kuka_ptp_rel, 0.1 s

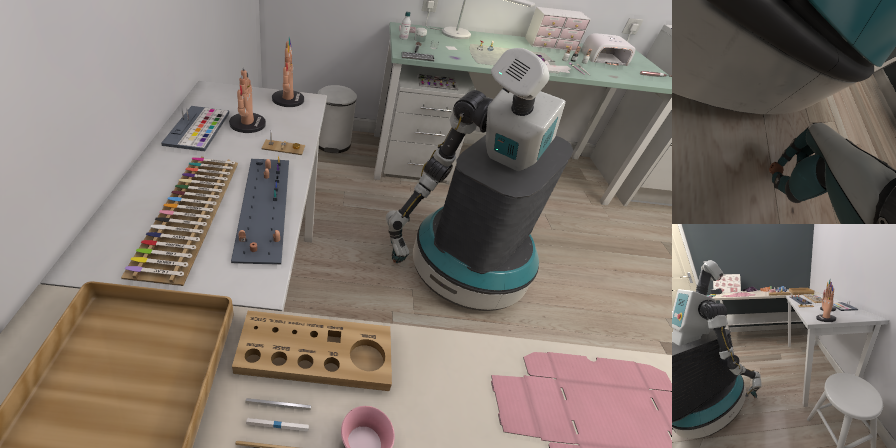R joints 18 13 50 60 -46 -132, 243 -271 39, 11 -17 -98, 8 98 -17, 3, tips 15 34 124, 16 58 125, 6 45 63, -10 43 56, -22 42 51. Torso joints 13. Base. Camera 1566 397 1516, -58 -47 -66, -68 73 8

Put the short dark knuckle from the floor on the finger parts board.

PTP_REL {A1 -0.01, A2 -0.10, A3 0.71, A4 -0.69, A5 -0.30, A6 0.89}
GRIP(0.0)
